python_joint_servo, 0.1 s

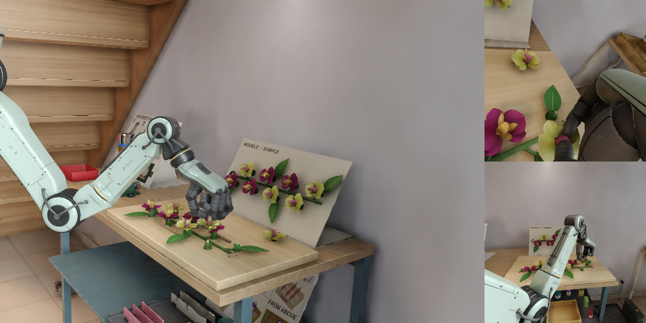R joints 18 28 110 -8 -101 9, 656 -197 98, 0 1 -100, 85 -52 0, 1, tips 22 41 129, 24 67 131, 8 54 76, -13 52 67. Torso joints 546. Camera 424 -1309 481, 26 95 -19, 96 -26 5
arm.servo_j([0.316, 0.493, 1.914, -0.136, -1.770, 0.161])
arm.gripper.move(0.001)
arm.move_thumb(0.022, 0.041, 0.129)
arm.move_index(0.024, 0.067, 0.131)
arm.move_middle(0.008, 0.054, 0.076)
arm.move_ring(-0.013, 0.052, 0.067)
torso.move(0.546)

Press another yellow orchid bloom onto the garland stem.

arm.servo_j([0.326, 0.489, 1.913, -0.134, -1.766, 0.152])
arm.gripper.move(0.000)
arm.move_thumb(0.023, 0.047, 0.126)
arm.move_index(0.026, 0.061, 0.127)
arm.move_middle(0.008, 0.053, 0.077)
